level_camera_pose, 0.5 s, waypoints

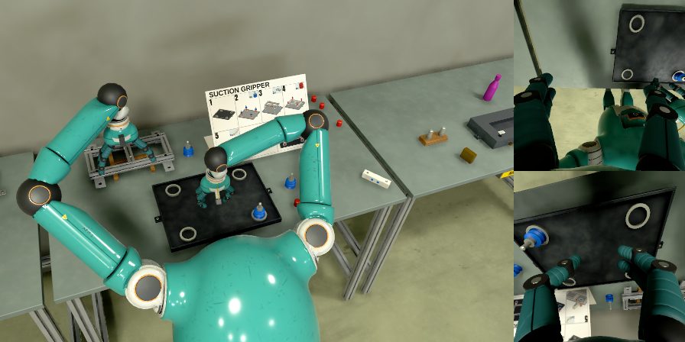R -75 1096 923, -6 98 18, -97 -1 -24, 53, tips 0 -36 145, 12 34 146, -12 34 147. L -326 918 905, 0 100 0, 94 0 34, 126, tips 0 75 145, 12 -74 147, -12 -74 147. Base. Camera 1242, 4 72 70, 100 -6 0
R481774481494598518403499476053t500500500i500500500m500500500 L418729476500600500594500534126t500500500i500500500m500500500 B500500500

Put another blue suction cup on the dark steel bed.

R522775511494598517405499469053t500499500i500501500 L419729476
